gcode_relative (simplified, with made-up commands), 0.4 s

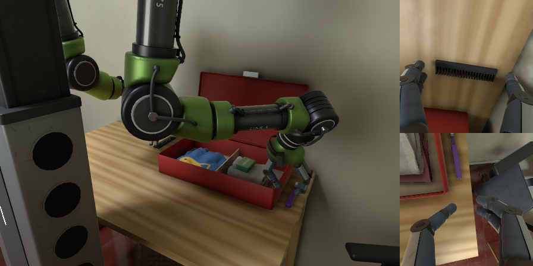R 351 -354 117, 26 -11 -96, 10 -99 14, 36, tips 0 -27 146, 12 26 147, -12 26 147. L 517 268 29, 0 3 -100, 98 21 0, 126, tips 0 82 142, 12 -81 143, -12 -80 143. Base. Camera -294 -544 527, 74 56 -39, 61 -79 2

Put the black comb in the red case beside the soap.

T1 G91 G1 X0.0 Y0.0 Z0.0 A0.0 B0.0 C0.0 S35.5
T2 G91 G1 X0.0 Y1.2 Z-10.5
